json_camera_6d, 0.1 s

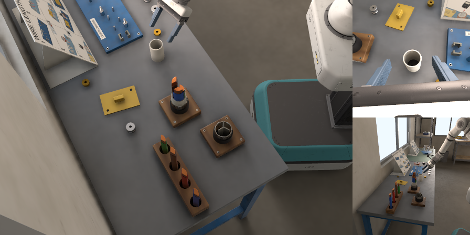R -51 -297 1387, -47 74 49, -68 -66 33, 81. Camera 1268, -4 -41 -91
{"arm": {"position": [-0.051, -0.297, 1.387], "rotation": [-0.562, 0.172, -0.809, -0.678, -0.655, 0.332], "gripper": 0.081}}

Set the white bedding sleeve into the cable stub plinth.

{"arm": {"position": [-0.057, -0.291, 1.399], "rotation": [-0.553, 0.168, -0.816, -0.681, -0.655, 0.328], "gripper": 0.081}}
